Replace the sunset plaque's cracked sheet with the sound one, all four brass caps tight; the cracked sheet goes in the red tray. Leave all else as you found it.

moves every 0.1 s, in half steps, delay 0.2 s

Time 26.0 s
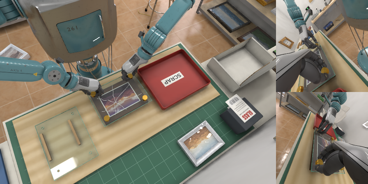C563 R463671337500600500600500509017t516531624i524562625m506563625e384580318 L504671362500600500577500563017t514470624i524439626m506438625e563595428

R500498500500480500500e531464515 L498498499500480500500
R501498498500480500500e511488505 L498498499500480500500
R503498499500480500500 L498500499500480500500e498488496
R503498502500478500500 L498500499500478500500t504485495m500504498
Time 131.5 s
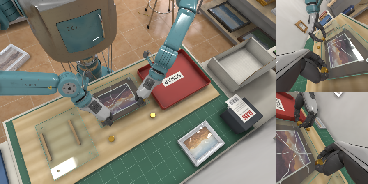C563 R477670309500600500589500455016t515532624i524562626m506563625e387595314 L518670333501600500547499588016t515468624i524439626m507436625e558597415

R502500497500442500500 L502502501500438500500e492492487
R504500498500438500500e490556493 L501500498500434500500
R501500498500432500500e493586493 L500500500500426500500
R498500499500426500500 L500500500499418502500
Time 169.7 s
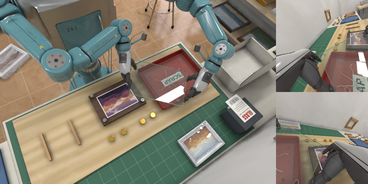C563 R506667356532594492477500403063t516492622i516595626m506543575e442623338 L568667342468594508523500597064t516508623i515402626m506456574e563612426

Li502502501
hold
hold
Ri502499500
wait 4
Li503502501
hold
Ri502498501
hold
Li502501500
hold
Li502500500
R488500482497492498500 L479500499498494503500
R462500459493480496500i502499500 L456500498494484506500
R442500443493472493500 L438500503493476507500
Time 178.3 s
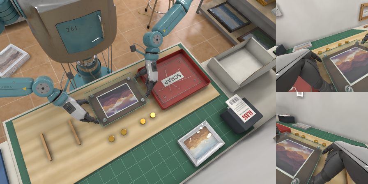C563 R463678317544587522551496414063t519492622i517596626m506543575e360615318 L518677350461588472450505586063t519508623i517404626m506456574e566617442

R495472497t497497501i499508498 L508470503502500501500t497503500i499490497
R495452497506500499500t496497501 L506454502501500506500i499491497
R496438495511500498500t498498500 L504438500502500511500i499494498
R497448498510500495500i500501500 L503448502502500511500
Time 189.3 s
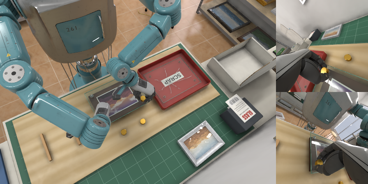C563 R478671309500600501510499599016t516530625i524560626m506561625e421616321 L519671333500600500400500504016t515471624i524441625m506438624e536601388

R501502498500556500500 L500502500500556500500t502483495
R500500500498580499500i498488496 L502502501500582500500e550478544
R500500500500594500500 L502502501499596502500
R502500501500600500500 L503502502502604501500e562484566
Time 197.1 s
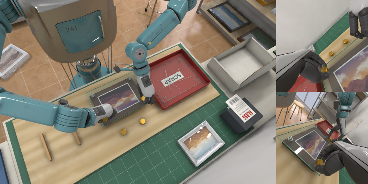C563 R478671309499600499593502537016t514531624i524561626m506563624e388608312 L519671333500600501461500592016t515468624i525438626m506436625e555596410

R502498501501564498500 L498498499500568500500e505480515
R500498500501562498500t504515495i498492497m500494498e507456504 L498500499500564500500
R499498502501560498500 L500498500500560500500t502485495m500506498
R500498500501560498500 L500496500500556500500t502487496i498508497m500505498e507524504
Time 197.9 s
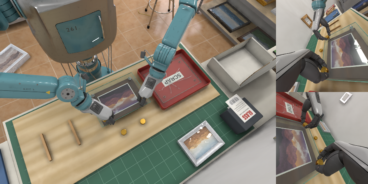C563 R478671309500600500584500446016t515531624i523561625m506564625e391597313 L520671333500600500554500584017t516469624i524438626m506436625e559603416

R502498504500600500500e583506511 L500500504500594500500t501485495i498510497m500506498
R501500503500606500500 L501500503500600500500t501483494i498511496m500507497
R501500503500608500500 L501500503500602500500
R501500503500608500500e590520527 L502500501498604499500
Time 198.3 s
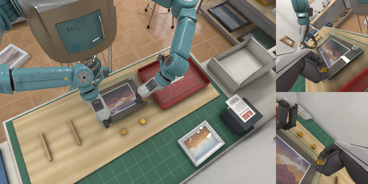C563 R479671309500600500532500405016t515531624i523562625m506564625e406599315 L520671333500600500593500537016t516468624i524438626m506436625e553614406

R502500504502604501500 L502500501498602499500i499509497
R501500506502570501500 L501498503501568498500
L501498503501528498500
hold
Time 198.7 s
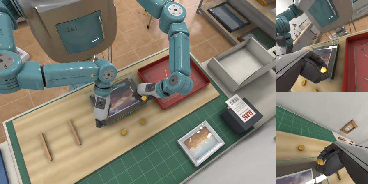C563 R479671309501600500460500408016t515532623i524562625m506564625e421604320 L520671333499600499594501467016t515468624i524439625m506436624e538615390

hold
R500500504502500501500
R498500503t501508498i499495498m500496498 L500498500t501490497i499505498m500503499
R497500501502496501500t500501500i500499500m500499500 L498498499499496497500t500499500i500501500m500501500
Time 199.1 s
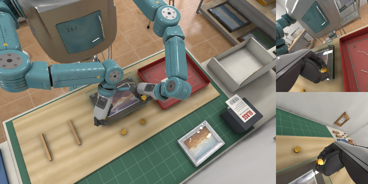C563 R479671310500600499455500410016t515532623i524562626m506564625e421604320 L520671333499600500592501461016t515468624i525439625m506436624e537615389

R496500500502482501500t500499500i500501500m500501500 L496498500501482498500t500501500i500499500m500499500e516492515
R496498500500458500500t500499500i500501500m500502500 L497498501500458500500t500501500i500499500m500498500
R496498500500434500500t500498500i500502500m500502500 L497498501500434500500t500501500i500498500m500498500
R498498499500412500500t499498500i500502500m500503500e431476477 L499498502500414500500t500501500i500497500m500497500e574496577
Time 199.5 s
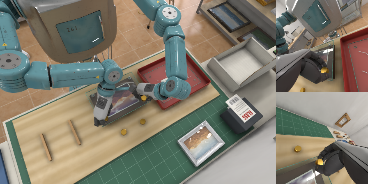C563 R479671309500600500464500407020t516530624i524564626m506565625e418603319 L520671333500600500595500470020t515471625i525438626m506435625e541614393

R498500499502400501500t499494500i500508499m500505500 L498498499500404500500t500506499i499491499m500493500
R498498499502396501500t499493500e410480480 L499498502499402502500t501507499i499492500m500495500
R498500499500396500500t500495500i500505500m500503500 L499500502499402502500i499495500
R500500500501396498500e420490491 L501500498500404500500t500502500e535456553
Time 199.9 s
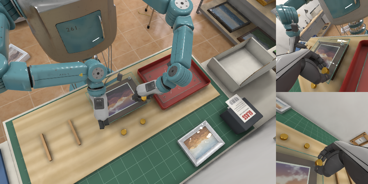C563 R478671309499600500527500404029t515525624i524569625m506569625e403598314 L519671333501600500595499531029t515475624i525432625m507430625e555613409

R500500500501404498500 L499500497500412500500e518438531
R499498497501418498500 L500498500499424502500
R499500497502430501500 L499498502499434502500e498446503
R500500500502436501500e495474504 L500500500499438502500
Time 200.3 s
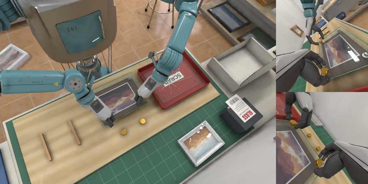C563 R478671310500600500583500445035t515522624i524572626m506571625e389596313 L519671333501600500556499583035t515479624i524429625m507429625e559602416

R501500498500440500500 L500500500499438502500
R502498497499442497500e492518497 L500500500500438500500
R503500499500438500500e488562492 L501500498500432500500
R500500500500430500500e493588493 L499500497500424500500
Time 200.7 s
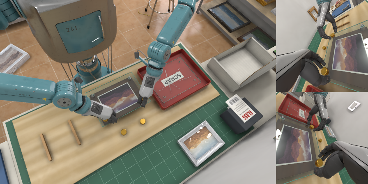C563 R478671309499600500599501487035t515522624i524572626m506571625e388595313 L519671334500600500515500599035t515478624i524429625m507429625e558597416

R497502501500424500500 L501500498500418500500e477506459
R497502501500414500500 L500498500500408500500
R501500503500406500500 L499500502500400500500
R502500501500402500500 L498500499498396499500e446512429
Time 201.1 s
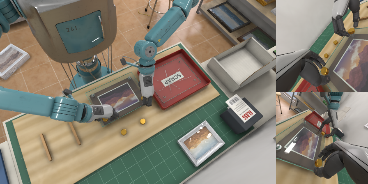C563 R478671309499600500593501537035t515522624i524572626m506571625e391610312 L519671333500600500461500592035t515478624i524429625m507429625e554599408

R500500500500400500500 L498500499500394500500
R498502499500396500500 L498502499500394500500e437516435
R500502500500402500500 L500504500500400500500
R500500500499436502500 L499502502501436498500
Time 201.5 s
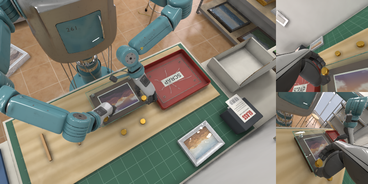C563 R478670309500600500547499589035t515522624i524572626m506571625e411614316 L519670333499600500409500540035t515478624i524429625m507429625e543602394

L499500502
hold
R499500497497500501500
hold
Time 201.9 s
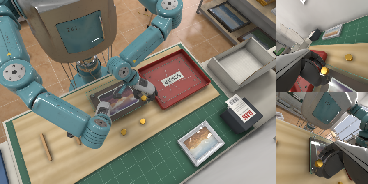C563 R478671309500600501511499599035t515522624i524572626m506571625e421614321 L519671333500600500400500504035t515478624i524429625m507429625e537605389

hold
Rt500504500i500494499m500496500 Lt500495500i500505500m500504500
Ri500494499
Rt500504500i500495500m500496500 Li500505500m500504500
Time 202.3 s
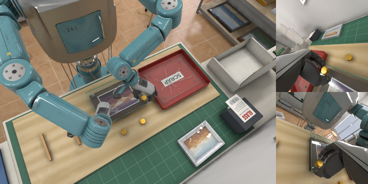C563 R478671309500600500510500599033t515522624i524571625m506570625e421614321 L519671333500600500400500504033t515477624i524430625m507429625e538604389

Rt500504500i500497500m500496500 Lt500496500i500505500m500504500
Ri500497500m500496500 Li500505500m500504500
Rt500503500i500496500m500496500 Lt500497500i500505500m500504500
Rt500503500i500496500m500498500 Lt500496500i500500499m500504500
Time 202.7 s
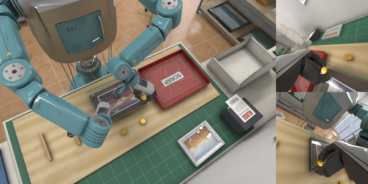C563 R478671309500600500510500599023t515528624i524565625m506565625e421614321 L519671333500600500400500504022t515472624i524436626m506435625e538604389

Rt500503500i500501500m500501500 Lm500499500
Rt500501500i500499500m500499500 Lt500497499i499504499m500501499
Rt500507498i499496499m500495498 Lt500492498i499508499m500504498
Rt501513496i499492498m500491497 Lt501490497i499509498m500507498
Rt501515495i498491497m500491496
R500500500500514500500t501515496m500491497 L498500499500514500500t501489497i498508498
R500500500500540500500e448496478 L498500499500538500500t501488497i498508498
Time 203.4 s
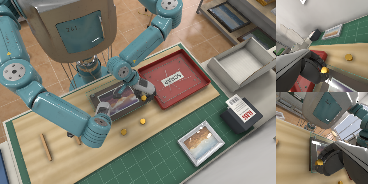C563 R478671309500600500511500599017t515531624i524563625m506563625e421614321 L519671333500600500400500504017t515470624i525437625m507437625e538604389

R500500500500568500500i499492498 L500498500499566502500t501487496i498509497m499506497
R502498501498588499500 L500498500499590502500t501489497i499509498m499506498e555476552
R502498501499598497500 L502498501500602500500t501490497i499508498m500505498
R502498501501600498500e401480484 L502498501500606500500t502488497i499509498m500505498e559482571
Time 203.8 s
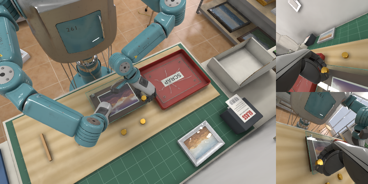C563 R478671309499600499543501590017t515531624i524562625m506563625e406614315 L519671333500600500407500537017t515469624i524437626m506437625e545601396

R503498499501596498500 L502500501500604500500t502486496i498509497m500506498
R503498499501594498500e441454495 L502500501500600500500t502484495i498510497m500507497
R503498499499586497500e465438499 L502500501500592500500
R503498499501574498500 L501498498501580503500
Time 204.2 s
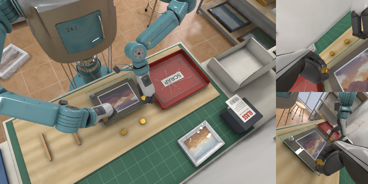C563 R479671309499600499591501541017t515530624i524562625m506562625e389608312 L520671334500600500458500591017t515469624i524438626m506437625e556599411

R503498499501566498500e504436505 L500500500501570503500t501485495e508480522
R502500501501562498500 L500500500502564501500
R502500501501562498500t502516495 L500498500500560500500e497480501
R502500501500562500500 L501498498500560500500e504510505
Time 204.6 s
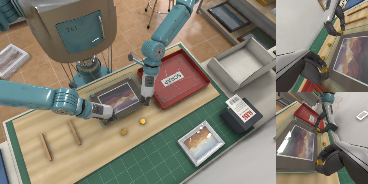C563 R479671309499600499599501489017t515530624i524561625m506562625e388595313 L520671334500600500513500599017t515469624i524438626m507437625e558596416

R502498501500566500500 L501498498498562499500t502489497i498508497m499505498e510554507
R502500501500574500500 L500498500500570500500i498508497e508580503
R502500501499582497500 L502500501500576500500t501486496i498509497
R501500503498592499500e563510505 L502500501499586502500t501484495i498510497m500506498
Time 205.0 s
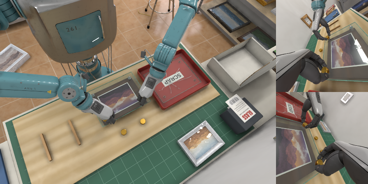C563 R479671310499600500584501446017t515530624i524561625m506563625e392596313 L520671333500600500554500584017t516470624i524438626m506438625e559604416

R501500503500602500500 L501498503499594502500
R502500504500606500500e595512519 L503500502500600500500
R502500504500608500500 L503500502498602499500t500485495i499511496
R502500504500608500500e593520529 L503500502498604499500
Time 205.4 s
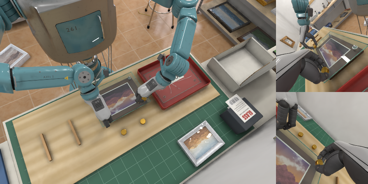C563 R479671310500600500532500405017t515531624i524562625m506563626e406598315 L520671334499600500593500536017t516469624i524437626m506438625e553613406

R502502504502604501500 L503502502498600499500
R500502504501570503500 L502500501500566500500
L502500501501528498500
R501500506502506501500
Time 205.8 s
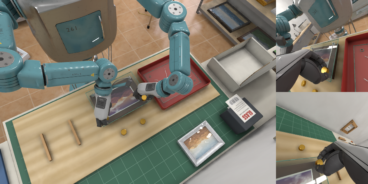C563 R480671310501600499461500408016t515531624i524562625m506563626e422603320 L520671334499600499594501467016t515469624i525438625m506437625e538615390

hold
hold
hold
R500500500502498501500t502508498i499495499m500495498 L502500501500496500500t502492498i499506499m500504499
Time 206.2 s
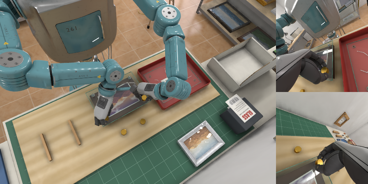C563 R480671310500600499455499411016t515531624i524562625m506563626e422603321 L520671334500600500592500461016t514469624i525438625m506437625e537615390

R499500497502490501500t500501500i500499500m500499500 L500500500500490500500t500499500i500501500m500501500
R499500497502468501500t500499500i500501500m500501500 L499500502500468500500t500501500i500499500m500499500
R501500498500442500500t500499500i500502500m500502500 L499500502500442500500t500501500i500498500m500498500e559494552
R501500498500420500500t500499500i500503500m500503500e440476478 L499500502500420500500t501501500i500497500m500498500
R498500499500404500500t500498500i500503500m500503500 L499498502500406500500t501502500i500497500m500497500
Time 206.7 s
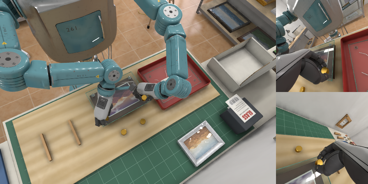C563 R480671309500600500470500405020t516529624i525563626m506564626e418601319 L520671334500600500597500476020t513471624i525437626m506436626e544614395

R496500500502396501500t499493500i500507500m500507500e413480477 L498498499499402502500t501507500i500493500m500493500
R497500498502396501500t499492500 L498498499499402502500i499494499m500494499
R498500499500396500500i499505500e418490487 L500498500500404500500t501504500i499496500m500496500e537464560
R500500500501400498500t499499500m500501500 L500498500500408500500e526442545
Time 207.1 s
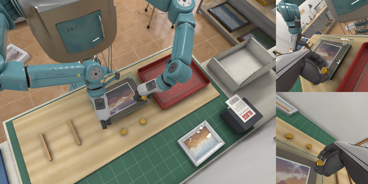C563 R479671309500600500538500407030t516524624i525568626m506570626e401597314 L520671334501600500591499541029t514475624i525431626m506431626e556612411

R500498500501412498500t500501500 L498498499499420502500
R499500497500426500500 L497500501499430502500
R501500498502434501500e491474503 L500500500499436502500e494448498
R501500498502440501500 L500500500499438502500
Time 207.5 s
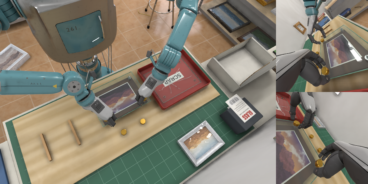C563 R479671309500600499587500451036t515521624i524572626m506572626e390595313 L520671334501600500551499586034t515478624i524429626m506428626e560601417

R502496497501442498500 L500498500499440502500
R501500498498442499500e490542493 L500500500500438500500
R501500498500436500500e487580491 L501500498500430500500
R498502499500428500500 L501500498500422500500
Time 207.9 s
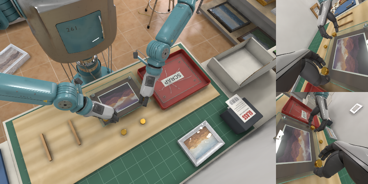C563 R480670309500600500600500493035t515522624i524572626m506572626e389596313 L520671334500600500509500600034t515478624i524429626m506428626e558597416

R497502501500420500500 L501500498500412500500e472510451
R499500502500410500500 L498500499500404500500
R499500502500402500500 L498500499498398499500e449506429
R500502500500400500500 L498500499500394500500
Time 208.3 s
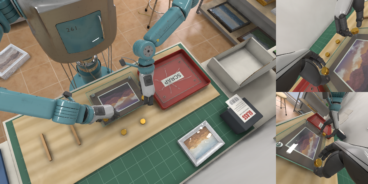C563 R479671309499600500590501544035t515522624i524572626m506572626e393610313 L520671334500600500453499588034t515478624i524429626m506428626e553599407

R500502500500398500500 L500500500500394500500
R500504500499396502500 L499502502500394500500e436522437
R500502500499418502500 L499502502501416498500
R500500500499458502500 L497500501501458498500
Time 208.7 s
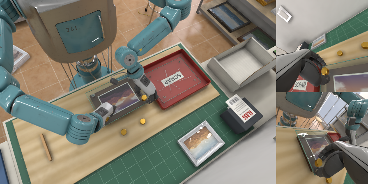C563 R479671309501600501538499593035t515522624i524572626m506572626e416614318 L520671334499600499405500532034t515478624i524429626m506428626e542603393

R498500499497488501500
hold
hold
hold
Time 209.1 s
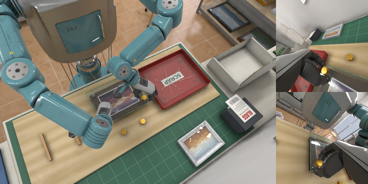C563 R479671309501600501511499599035t515522624i524572626m506572626e422614321 L520671334500600500400500504034t515478624i524429626m506428626e538604390

hold
Rt500505500i500494500m500494500 Lt500496501i500506500m500505500
hold
Rt500505500i500494500m500494499 Lt500495500i500506500m500506500
Rt500505500i500494500m500493499 Lt500494500i500507500m500506500
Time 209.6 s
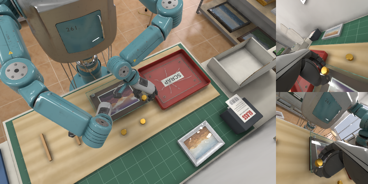C563 R479671309500600500511500599030t515524624i524569626m506569626e422614321 L520671334500600500400500504030t515476625i524432626m506431626e538604390

Rt500504500i500494500 Lt500494500i500506500m500506500
Rt500504500i500499500m500499500 Lt500495500i499501500m500506500
Rt500501499i500497499m500499499 Lt500497499i499504499m500502499
Rt500507498i499494498m500496498 Lt501490496i498507497m500504497
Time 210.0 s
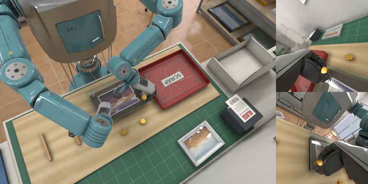C563 R480671309500600500511500599020t515529625i524564626m507564626e422614321 L520671334500600500400500504019t515471625i525437626m506437626e538604390

Rt501513496i499490497m499492497 Lt501488496i499509497m500506497
Rt501516495i498489496m499491496 L500500500
R500498500500514500500i498490497 L500498500500514500500
R500498500500540500500i498490497m500492497 L500498500500538500500m500505498
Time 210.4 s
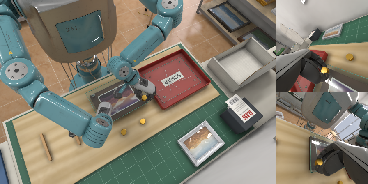C563 R479671309500600500511500599017t515531624i524563626m506562625e422614321 L520671334500600500400500504017t515470624i524438626m506437625e538604390

R500498500500566500500t502515496m500493498e416496465 L500498500500566500500
R500496500500588500500 L502498501499590502500e553478551
R502496501500598500500 L503498499499602502500
R502496501501600498500 L503498499500606500500t501487496i498508498m500505498e557484570
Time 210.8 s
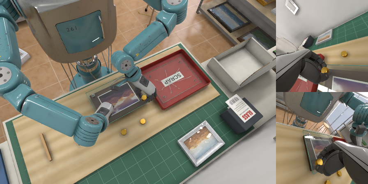C563 R479671309499600499551501586016t515531624i524563626m506561625e407614315 L520671334500600500411500546017t515470624i524438626m506438625e546601397

R503496502499598497500 L503498499500604500500t501485496m500506498
R503496502499594497500e439452494 L503498499500600500500t501483495i498509497m500507497e542488568
R503496502501584498500e462434499 L503498499499592502500
R501496503501574498500 L503498499499578502500
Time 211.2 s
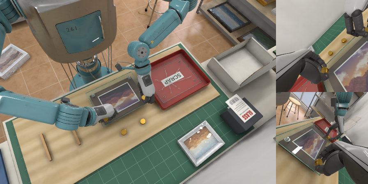C563 R480671309499600498595502532016t514530624i524562625m506561625e390608312 L520671334500600500466500594017t516470624i524438626m506438625e556599411

R501498503501566498500t504516495e506432506 L500498500501568503500e507478519
R501498503501562498500 L500498500502564501500
R501498503503560499500 L501498498500562500500
R502498504501562498500 L501498498498560499500
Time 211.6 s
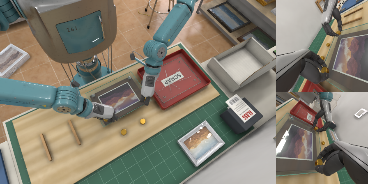C563 R479671309499600499599501484016t514530624i524562625m506561625e389594313 L520671334500600501518499598017t516470624i524438626m506438625e558595416

R502498504500566500500 L501498498498562499500e511552509
R503498502500576500500 L501498498500570500500e508584503
R503500502500584500500 L502500501501576503500
R503500502498592499500e565508506 L502500501499586502500
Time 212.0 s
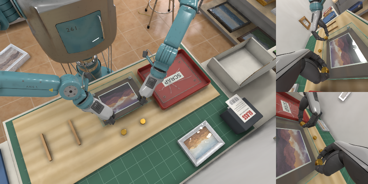C563 R479671310499600500580501440016t514530624i524562625m506561625e393595313 L521671334501600500560499580017t516470624i524438626m507438625e559604417

R502498504500600500500 L501498503499594502500
R502498504500606500500e591510518 L501498503500600500500
R503500502500608500500 L502500501500602500500
R503500502499610502500 L502500501500604500500
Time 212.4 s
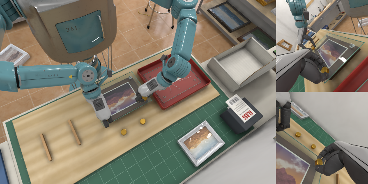C563 R480671310501600500523500403016t514531624i524562626m506561625e407597315 L521671334500600500596500528017t516470624i524438626m507438625e554613407

R502498504499604502500t505516495i498490497e582526532 L502500501500602500500
R500498504499570502500 L499498502501570498500t499484495
R500498504501530503500 L499498502
L499498502501506498500
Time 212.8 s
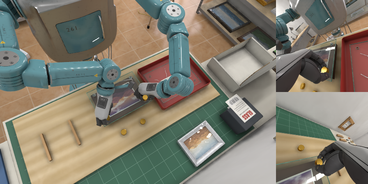C563 R480671310500600499458500409016t516531624i524563626m506561625e422602321 L521671334499600499593501464017t516469624i524438626m507438625e538615391

hold
R499500502500500500500
hold
hold
Rt501515495i498488496m500495498
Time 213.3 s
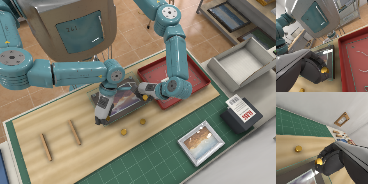C563 R480671310500600500455499411016t517531624i524563626m506561625e423602321 L521671334499600500592500462017t515469624i524438626m507438625e537615390

hold
L501498503
hold
hold
R500498500500498500500t501512496i498491497m500496498 L500498500500498500500t500487496i499507498m499505498
